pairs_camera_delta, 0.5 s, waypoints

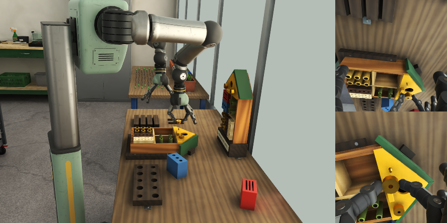R 58 44 1463, 0 94 34, 100 1 -2, 22, tips 0 -21 145, 23 78 144, 0 18 146, -23 80 144. L -37 -62 1605, 1 100 3, 99 -2 15, 126, tips 0 76 145, 23 -102 130, 0 -74 147, -23 -102 129. Base. Camera 659, 4 -94 -33

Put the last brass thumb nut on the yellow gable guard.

R: position x=+0 y=+18 z=+13 rotation rx=+0.2 ry=-1.4 rz=-0.8 grip=-15 thumb thumb_x=+0 thumb_y=+10 thumb_z=-3 index index_x=+0 index_y=+0 index_z=+0 middle middle_x=+0 middle_y=-16 middle_z=-6 ring ring_x=+0 ring_y=+0 ring_z=+0 | L: position x=+0 y=+0 z=-1 thumb thumb_x=+0 thumb_y=+0 thumb_z=+0 index index_x=+0 index_y=+0 index_z=+0 middle middle_x=+0 middle_y=-1 middle_z=-1 ring ring_x=+0 ring_y=+0 ring_z=+0 | base forward=+0 left=+0 turn_left=+0.0
